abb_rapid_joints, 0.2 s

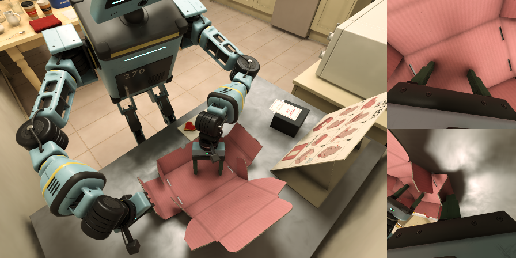R joints 112 33 -83 53 112 -90 18, 621 -237 877, -19 45 -87, -2 -89 -46, 0. L joints 103 15 -82 83 64 -77 33, 585 7 817, 25 -17 -95, -56 -83 0, 80. Torso joints 376. Base. Camera 913 -232 1555, -55 31 -77, 52 85 -3
T_ROB_R: MoveAbsJ [111.5,32.7,-82.9,52.8,112.3,-90.1,17.7], vmax, fine, tool0;
T_ROB_R: g_MoveTo 0.0;
T_ROB_L: MoveAbsJ [102.8,15.5,-82.3,83.1,64.5,-76.5,33.2], vmax, fine, tool0;
T_ROB_L: g_MoveTo 80.0;
Set_torso [375.8];
Set_base [0.0,0.0,0.0];

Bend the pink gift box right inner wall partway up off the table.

T_ROB_R: MoveAbsJ [115.8,28.3,-84.7,55.9,108.7,-91.7,26.2], vmax, fine, tool0;
T_ROB_R: g_MoveTo 4.5;
T_ROB_L: MoveAbsJ [101.9,15.1,-83.0,82.0,64.1,-75.6,32.8], vmax, fine, tool0;
T_ROB_L: g_MoveTo 80.4;
Set_base [0.0,-0.1,0.0];
